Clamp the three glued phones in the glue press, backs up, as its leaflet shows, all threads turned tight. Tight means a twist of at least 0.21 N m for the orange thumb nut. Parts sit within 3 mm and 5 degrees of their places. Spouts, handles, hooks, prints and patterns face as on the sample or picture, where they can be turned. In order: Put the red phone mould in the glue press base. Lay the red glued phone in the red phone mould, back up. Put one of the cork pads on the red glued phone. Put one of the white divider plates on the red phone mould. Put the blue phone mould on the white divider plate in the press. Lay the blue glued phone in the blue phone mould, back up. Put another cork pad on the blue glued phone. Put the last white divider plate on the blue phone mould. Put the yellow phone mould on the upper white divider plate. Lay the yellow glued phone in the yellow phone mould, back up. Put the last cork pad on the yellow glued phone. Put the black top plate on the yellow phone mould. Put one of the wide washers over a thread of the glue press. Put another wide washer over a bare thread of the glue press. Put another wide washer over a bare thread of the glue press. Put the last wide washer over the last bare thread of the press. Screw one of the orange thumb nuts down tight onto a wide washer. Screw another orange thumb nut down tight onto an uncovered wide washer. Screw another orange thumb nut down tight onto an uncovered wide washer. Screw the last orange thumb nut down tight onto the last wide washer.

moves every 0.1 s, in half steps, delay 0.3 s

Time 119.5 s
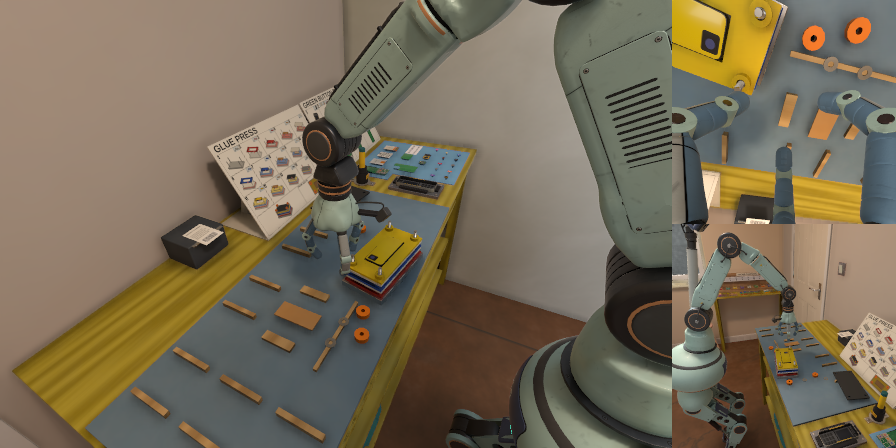C535 R491608371500600500435500424069t500457646i536521646m464521646e548490335

R436540458498478500500
R457552472500488500500
R478556487
R495550495
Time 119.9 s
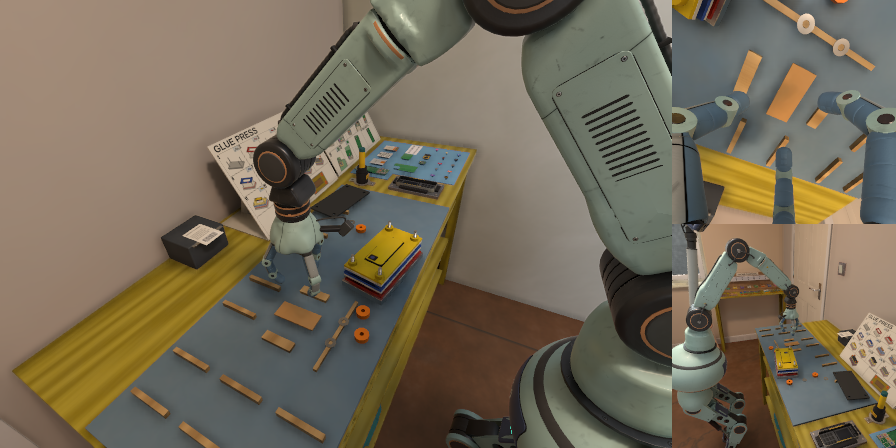C535 R475613361501600500453500412069t500457646i536521646m464521646e537496334

R500538500500500502500
R500518500
R500506500
hold
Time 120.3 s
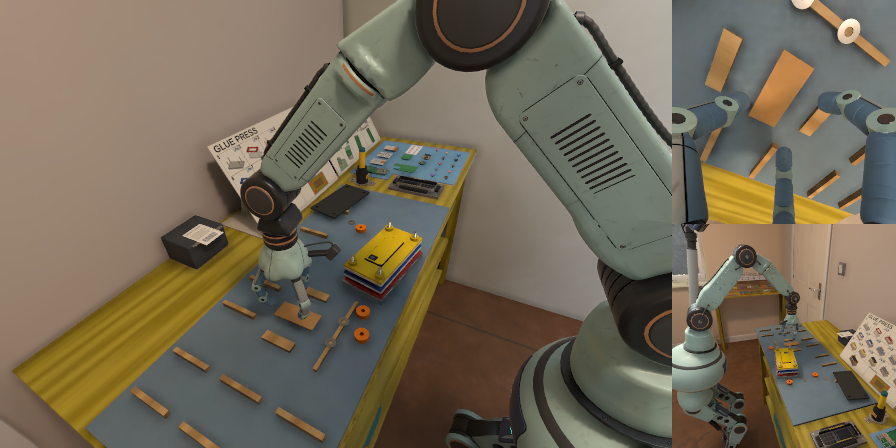C535 R472623359500600500454500411069t500457646i536521646m464521646e531501335

hold
R500514500
R500530498
R500540498
R500542500
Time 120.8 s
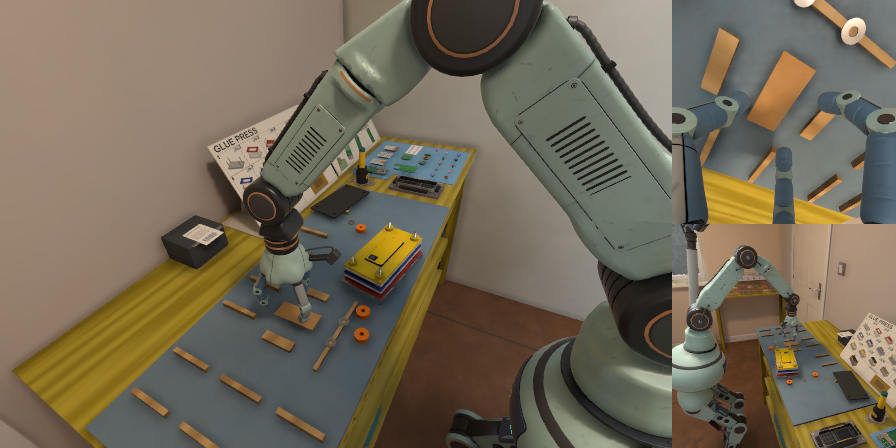C535 R472624359500600500454500411069t500457646i536521646m464521646e530502336

R500534500
R500524500
R500512500
hold
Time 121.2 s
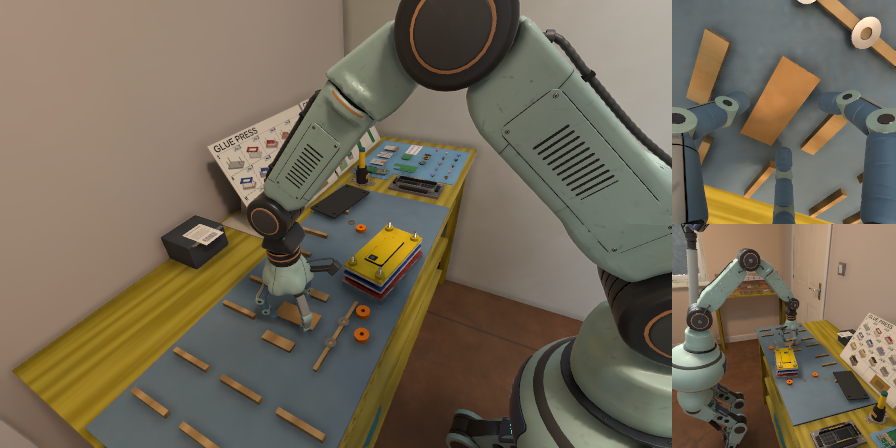C535 R472632359500600500454500411069t500457646i536521646m464521646e527506337

hold
R500500500t500505500i495497500m505497500
Rt500511500i490494500m510494500
Rt500511500m510494500
Rt500501500i499499500m502499500
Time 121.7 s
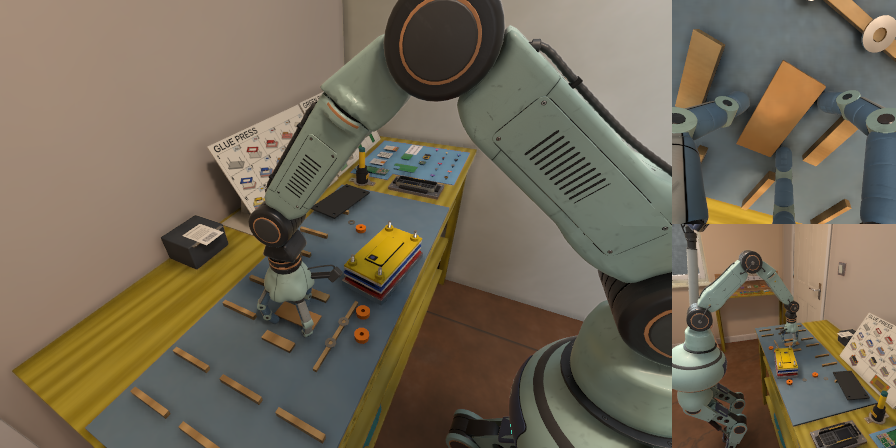C535 R472635359500600500454500411069t500457646i536521646m464521646e525507338

Rt500501499i498498499m502498499
Rt500502499i499498499m501498499
Rt500506499i496497499m503497499
Ri497497500
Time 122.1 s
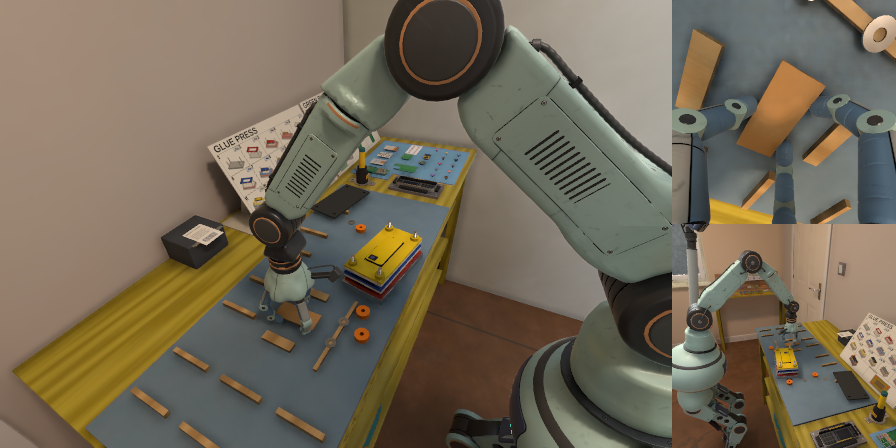C535 R472635359500600500454500411053t500464647i529518646m471517647e525507338

hold
R500498500
R500482500t500504499m502497499
R501462502500502500500
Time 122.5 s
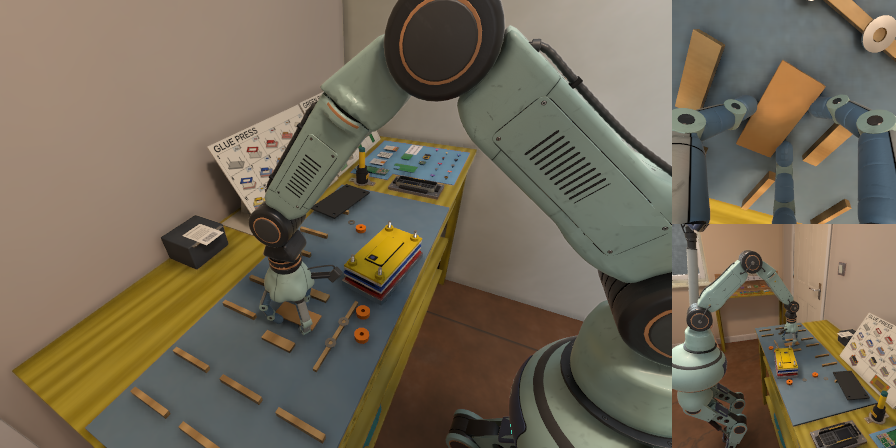C535 R472635359500600500454500411052t500465646i528517646m472517646e525507338

R516442512500510500500
R533432524500524500500
R552434539500546500500
R566444550500568500500
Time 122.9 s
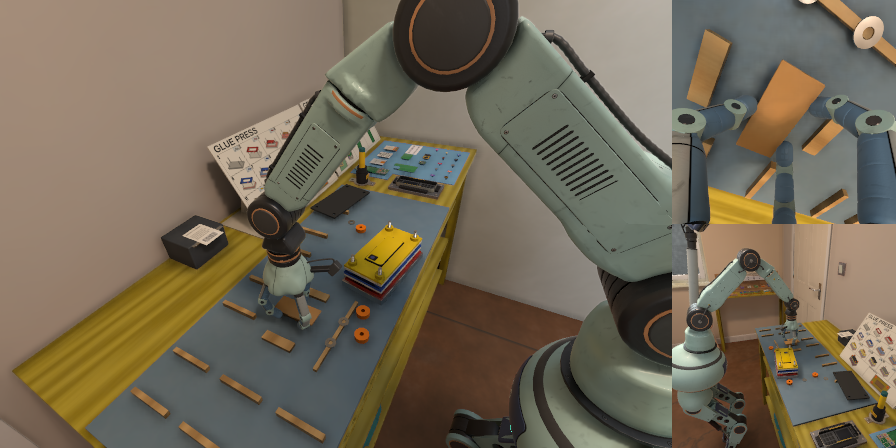C535 R473630359500600500453500412052t500464646i528517646m472517646e527505337

R573454556498582500500i499496499m501496500
R573460558498590500500
R571466556499590498500
R570468553499590498500
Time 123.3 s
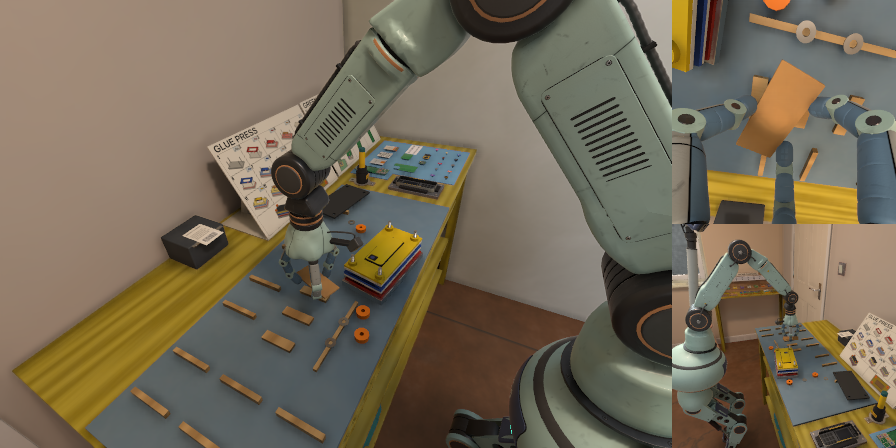C535 R487615370499600500417499444052t500464646i528517646m472517646e542494337

R573470556500592498500
R575472559500590498500
R577478559500582498500
R575488557500570500500
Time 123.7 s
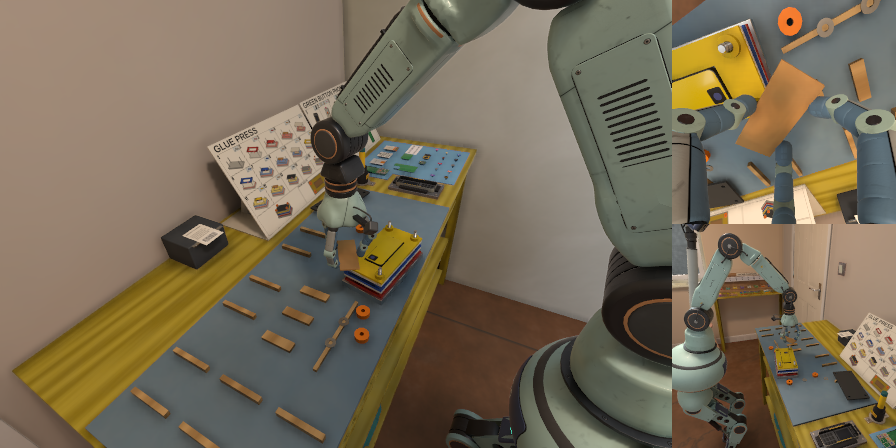C535 R501609380499600500400499502052t500464646i528517646m471516646e550490338

R563512548500546500500
R545532535500526498500
R524540520
R508536508
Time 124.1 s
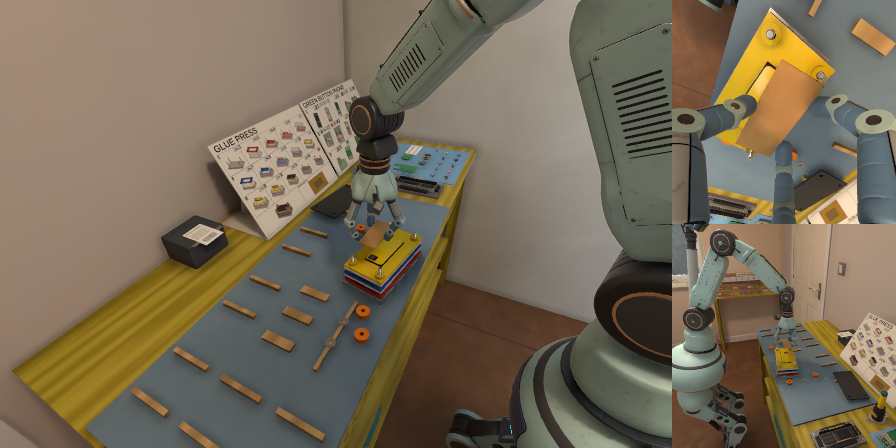C535 R517605392499600500417499556052t500464646i528516646m471516646e557487339

R502522500
hold
hold
hold
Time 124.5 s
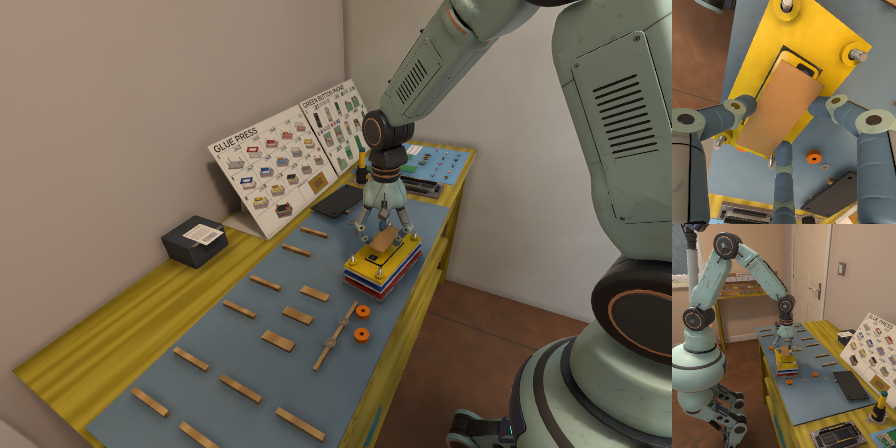C535 R522613396500600500421500562052t500464646i528516646m471516646e556489344

R500502500
R500506500
R498510501500502498500
R498510501
R498510501500500498500
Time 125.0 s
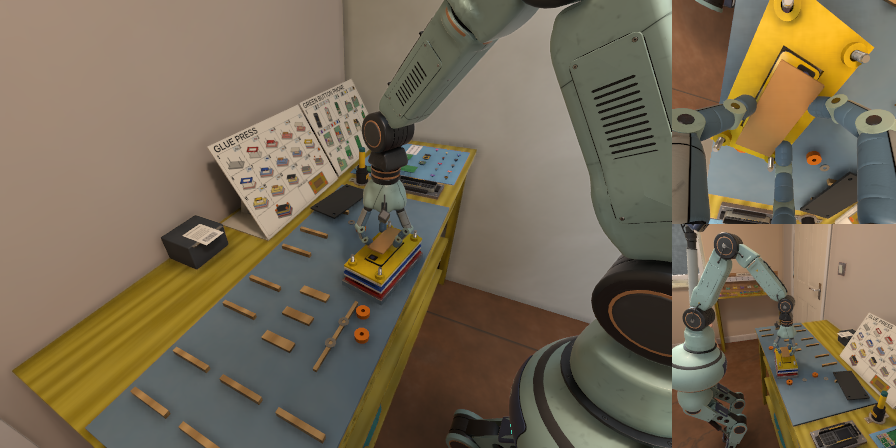C535 R522613396500600500421500561052t500464646i528516646m471516646e556490345

R500510502500500498500
R500510502
R500510500
R500510500
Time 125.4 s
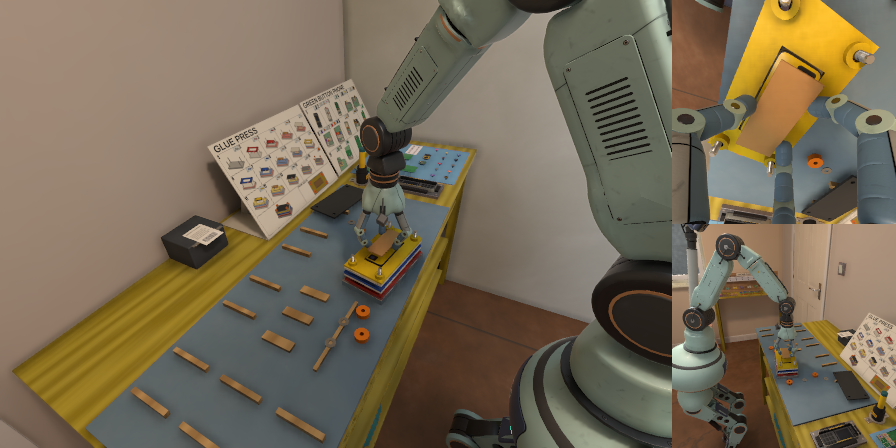C535 R521615396502600500421501562052t500464646i528516646m471516646e555491346

R500508500
R500506500
R500504500
R500504500
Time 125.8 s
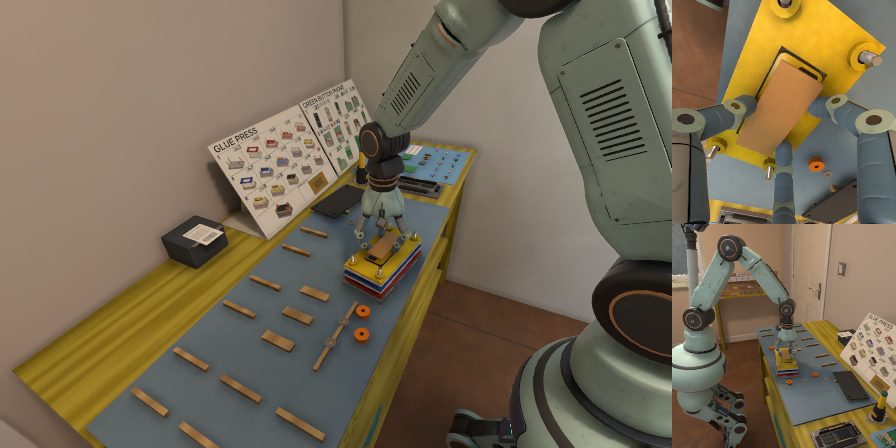C535 R521618396502600500422501562052t500464646i528516646m471516646e554492347

hold
R500500500
hold
hold
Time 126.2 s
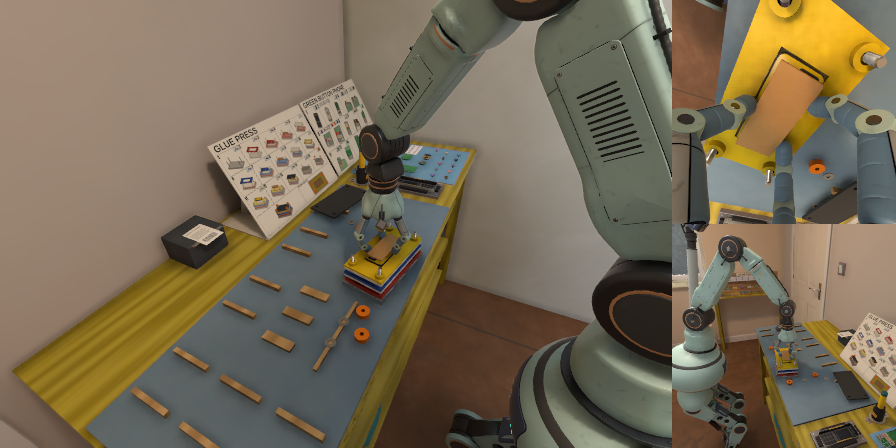C535 R521619396502600500422501562052t500464646i528516646m471516646e553492348

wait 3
Ri500497500m501497499
Rt500502500i500499500m500499500
Rt500499500i501500500m499500500
Rt500497500i502501500m498501500
Rt500496500i504502500m496502500
hold
Rt500499500i504502500m497502500
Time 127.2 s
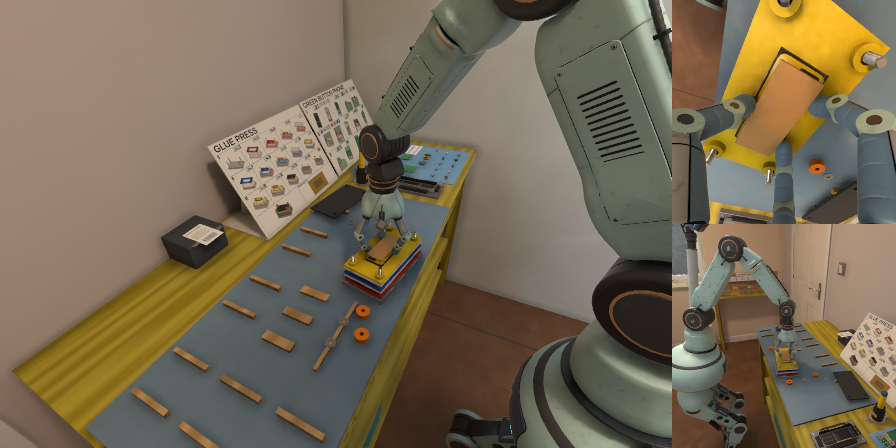C535 R521619396502600500422501562053t500462647i529517646m471517646e553492348

Rt500501500m497502500
Rt500501500i502501500
hold
hold
R498474501t500492500i508505500m493504500
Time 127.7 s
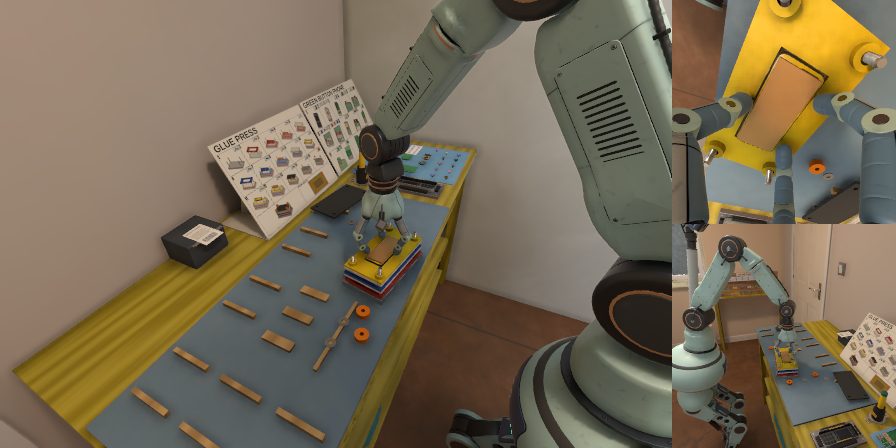C535 R521619396502600500422501562062t500460647i533519646m466519646e553492348

R492452508500498500500t500480500i518510500m483510500
R471460534500484500500t500469500i527516500m473515500
R446480563498468500500t500465499i528516500m471517500
R434500581498454500500t500476499i523513499m477513499
R430510586500442500500
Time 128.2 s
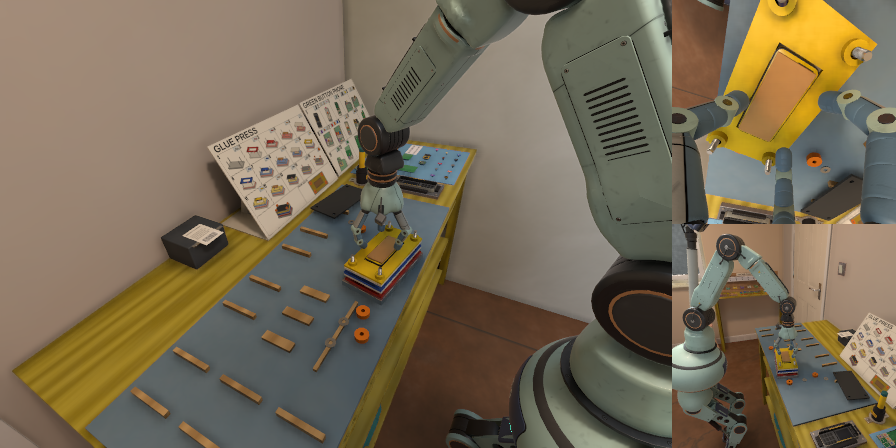C535 R521613397502600501421501562078t500452647i540523646m460523647e555490346

R431512584501434502500
R431514583501432502500t500499500i501501500
R432518581500434502500
R434518579500438502500
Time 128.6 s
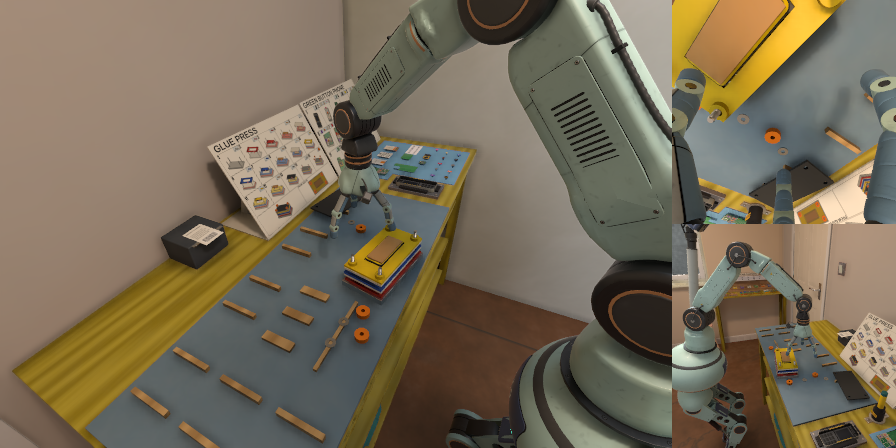C535 R508612413502600500406502533142t500418646i571541646m429541646e548500355

R442518571501450502500
R454518557501466502500
R463518543501478502500
R475518529501488502500
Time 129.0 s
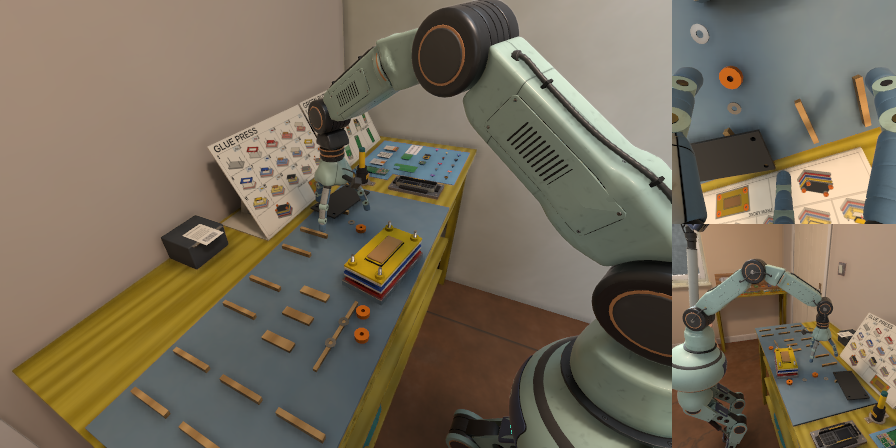C535 R492615433501600499402501479142t500417646i572542646m428541646e538521370

R489510514
R497502505
hold
hold
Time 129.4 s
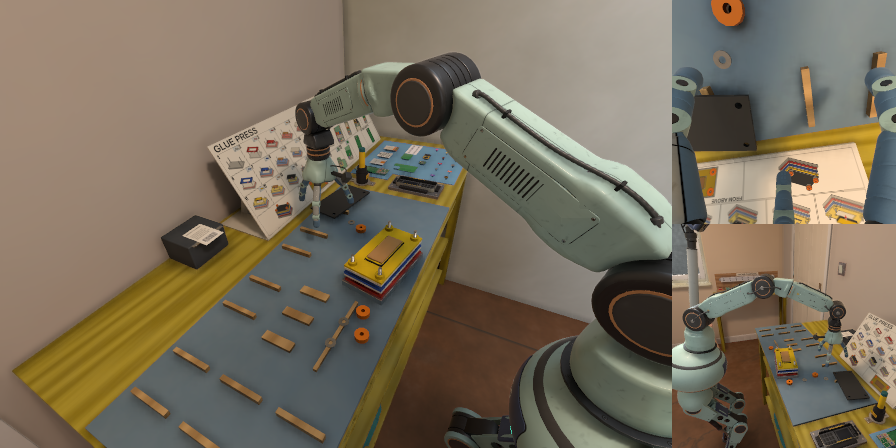C535 R485619441501600499406500465142t500417646i572542646m428541646e535531375

hold
B500496500
B500490500
B500484500
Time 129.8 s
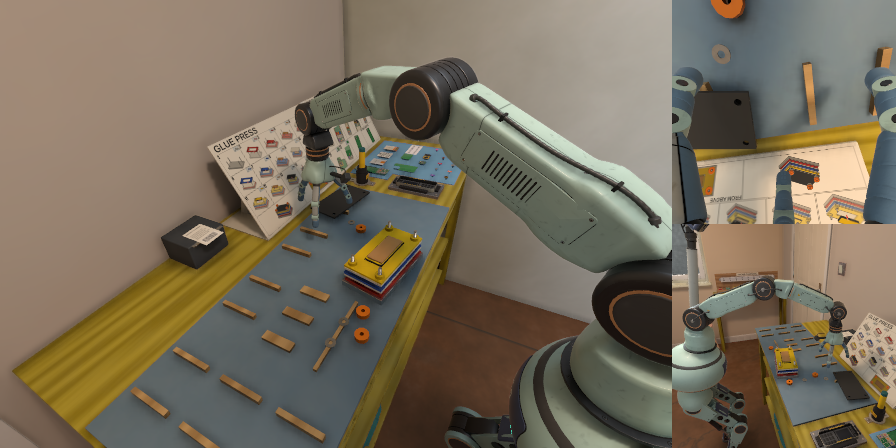C535 R485619442500600500406500465142t500417646i572542646m428541646e535532375

R501502502 B500478500
B500472500
B500468500
B500467500
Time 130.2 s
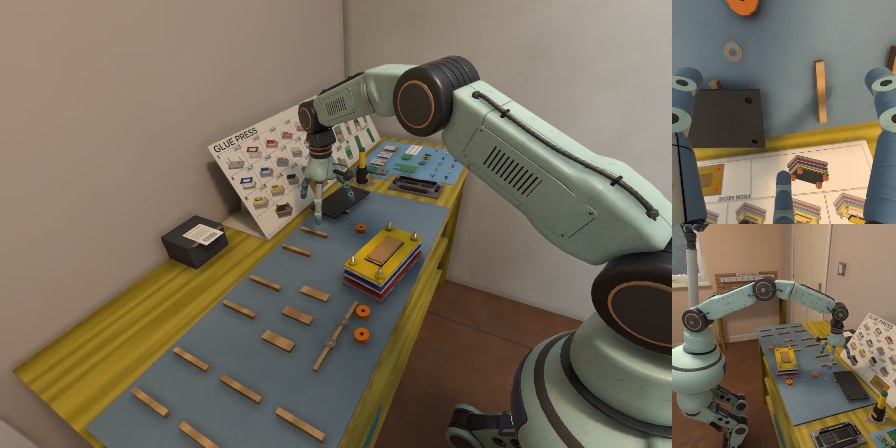C535 R488619447500600500406500465142t500417646i572542646m428541646e538532381

B500466500
B500467500
B500470500
B500474500
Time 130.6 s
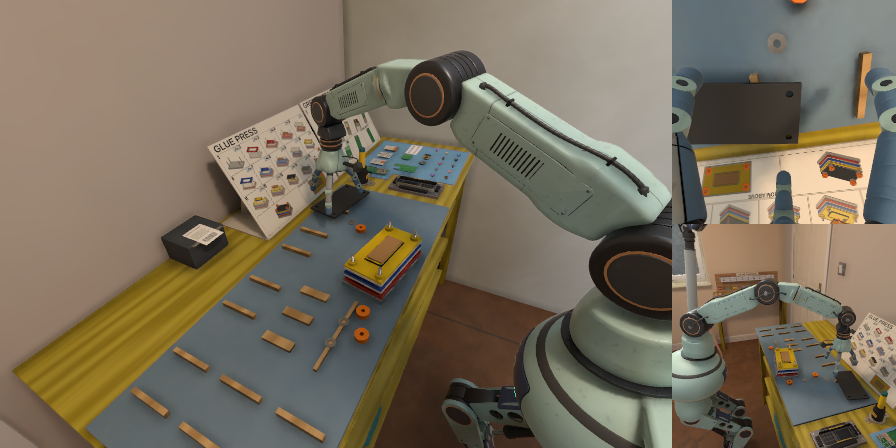C535 R495619459500600500406500465142t500417646i572542646m428541646e545532393

B500478500
B500484500
B500491500
hold
